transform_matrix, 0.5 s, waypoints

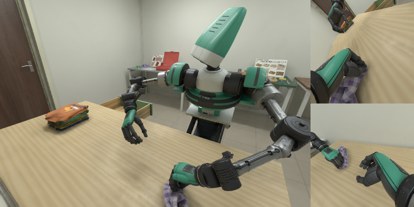R 531 -163 909, -2 68 -73, 99 9 5, 31, tips 15 24 125, 21 69 125, 4 70 125, -13 70 122, -27 72 110. L 567 43 796, -4 -18 -98, 15 97 -18, 0, tips 15 -42 125, 21 -52 126, 4 -51 125, -13 -49 121, -28 -51 109. Base. Camera 940 172 1286, -78 -50 -38, -54 84 -1
right matrix: -0.102 0.995 -0.022 0.531 0.724 0.090 0.684 -0.163 0.682 0.054 -0.729 0.909; gripper: 0.031; thumb: 0.015 0.024 0.125; index: 0.021 0.069 0.125; middle: 0.004 0.070 0.125; ring: -0.013 0.070 0.122; little: -0.027 0.072 0.110
left matrix: -0.988 0.151 -0.039 0.567 0.155 0.972 -0.176 0.043 0.011 -0.180 -0.984 0.796; gripper: 0.000; thumb: 0.015 -0.042 0.125; index: 0.021 -0.052 0.126; middle: 0.004 -0.051 0.125; ring: -0.013 -0.049 0.121; little: -0.028 -0.051 0.109
base: 0.000 0.000 0.000

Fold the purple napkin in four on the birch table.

right matrix: -0.103 0.994 -0.022 0.531 0.726 0.090 0.682 -0.164 0.680 0.054 -0.731 0.909; thumb: 0.015 0.024 0.124; index: 0.021 0.070 0.125; middle: 0.004 0.071 0.125; ring: -0.013 0.071 0.122; little: -0.027 0.073 0.110
left matrix: -0.996 0.080 -0.048 0.567 0.088 0.980 -0.180 0.036 0.033 -0.183 -0.983 0.796; gripper: 0.017; thumb: 0.015 -0.029 0.124; index: 0.021 -0.061 0.125; middle: 0.004 -0.061 0.125; ring: -0.013 -0.061 0.121; little: -0.028 -0.064 0.109
